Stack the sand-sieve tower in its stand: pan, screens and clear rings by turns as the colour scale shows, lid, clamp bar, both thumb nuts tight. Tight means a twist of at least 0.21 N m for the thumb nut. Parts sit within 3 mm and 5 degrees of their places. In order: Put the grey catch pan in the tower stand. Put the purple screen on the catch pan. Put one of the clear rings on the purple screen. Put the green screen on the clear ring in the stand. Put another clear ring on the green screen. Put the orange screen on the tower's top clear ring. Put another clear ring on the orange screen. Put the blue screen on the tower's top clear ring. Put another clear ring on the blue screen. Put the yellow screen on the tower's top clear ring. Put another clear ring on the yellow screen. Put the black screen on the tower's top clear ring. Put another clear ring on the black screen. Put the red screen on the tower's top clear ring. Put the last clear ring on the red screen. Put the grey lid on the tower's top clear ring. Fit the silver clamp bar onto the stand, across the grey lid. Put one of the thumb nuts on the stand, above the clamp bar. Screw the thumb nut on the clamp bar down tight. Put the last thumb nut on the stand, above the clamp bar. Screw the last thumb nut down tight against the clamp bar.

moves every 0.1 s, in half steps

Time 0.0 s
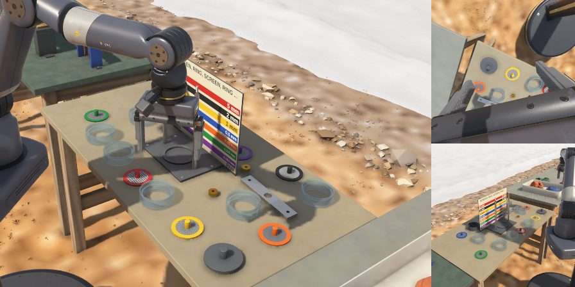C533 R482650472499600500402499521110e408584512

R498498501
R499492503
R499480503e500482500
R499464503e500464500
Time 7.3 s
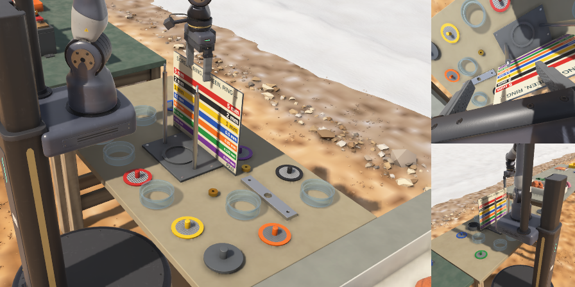C533 R495656591499600499458500591110e422554594

R541512604502504499500
R541514601502504499500
R543516600502504499500
R542520598503504501500
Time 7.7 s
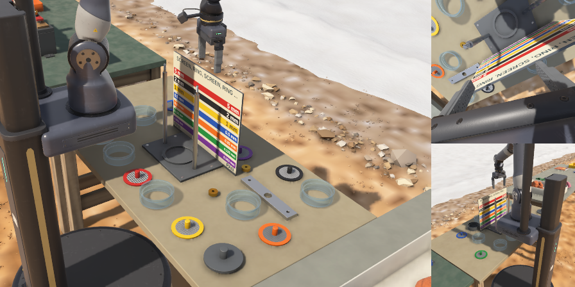C533 R503659613500600499461501592110e433556598

R540526599503504501500
R532538597502506499500
R524552591502508499500
R511566582502512499500
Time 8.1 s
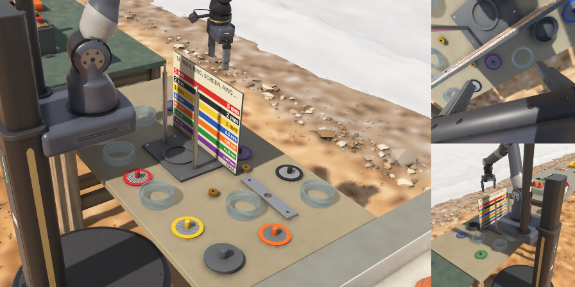C533 R510667634500600499465501594110e446560607

R504576577502514499500
R499580573502514499500
R494582569502514499500
R490584566502514499500
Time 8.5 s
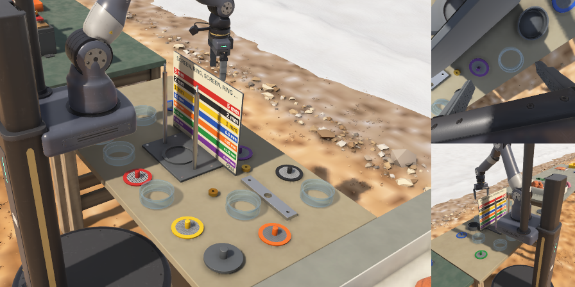C533 R509684650500600499476501597110e457567619

R488582565503514501500
R482582564501512502500
R476584561500512500500
R466584553502510499500
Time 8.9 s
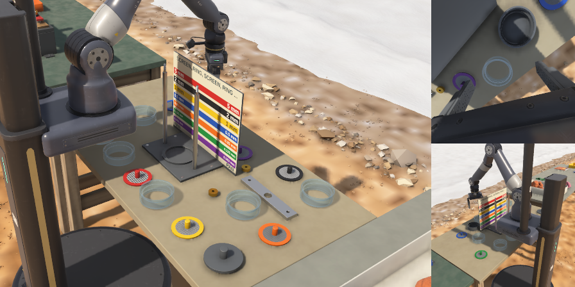C533 R506703664500600499485501599110e464578632

R458584546502508499500
R453576535502506499500
R454564525502504499500
R462552518
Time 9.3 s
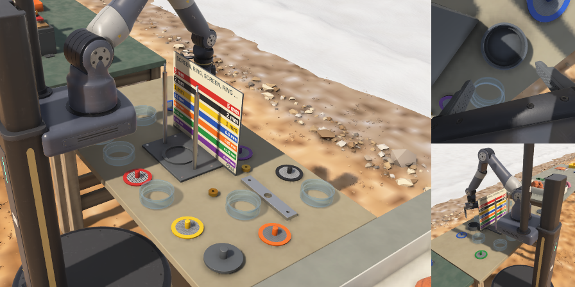C533 R496720673500600500490500600110e466587643

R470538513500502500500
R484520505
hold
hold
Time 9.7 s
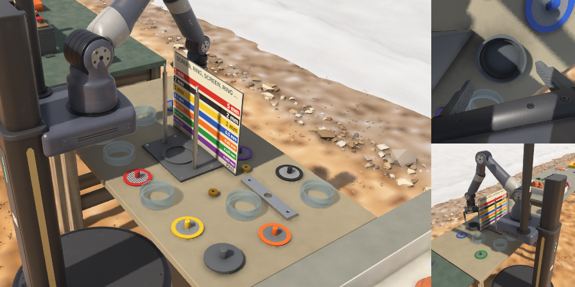C533 R492725675500600499491501600110e466591647

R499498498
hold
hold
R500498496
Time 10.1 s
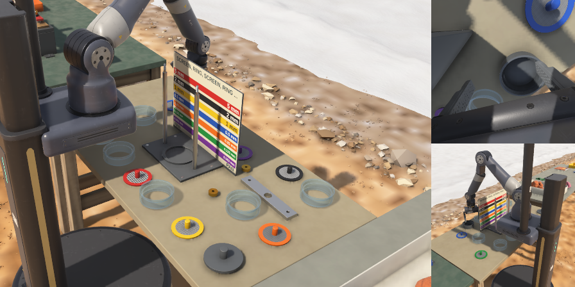C533 R492725675500600500491500600110e466591647

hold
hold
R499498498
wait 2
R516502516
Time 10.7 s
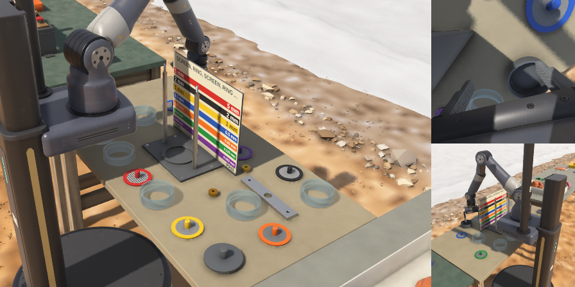C533 R492725674500600500491500600110e466590647

R534508533
R543512544501500502500
R544512546
R539510538
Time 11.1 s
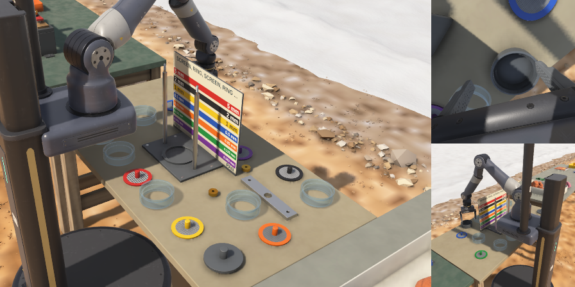C533 R501727683499600500491500600110e470597650

R529510529
R515506514
R505500504
hold
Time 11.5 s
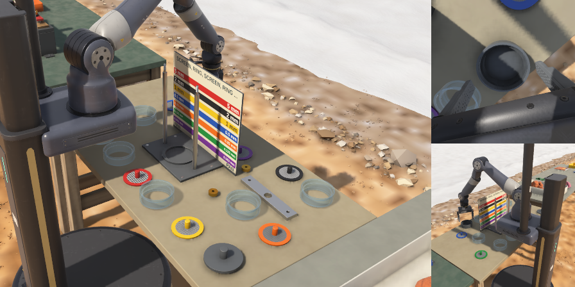C533 R505729687499600500491500600110e471601652

hold
R499510498
R499524498
R499534498
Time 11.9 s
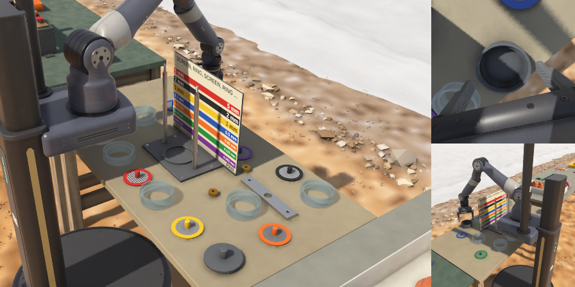C533 R505732687500600500491500600110e472603652

R499536498
R499532498
R499524498
R499514498
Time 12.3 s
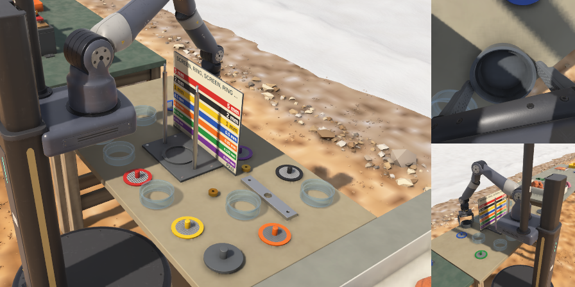C533 R505739687500600500491500600110e474608654

hold
R499500498
R499498498500500500482
hold
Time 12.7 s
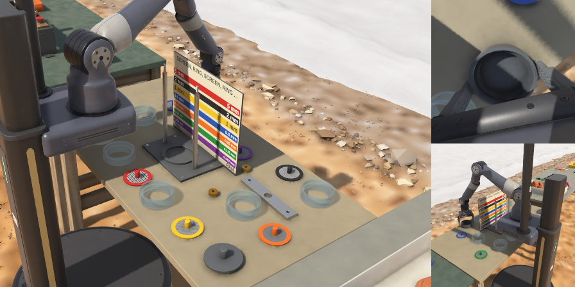C533 R505740687500600500491500600106e474609655

hold
hold
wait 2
R490476499
R476454498500498500500
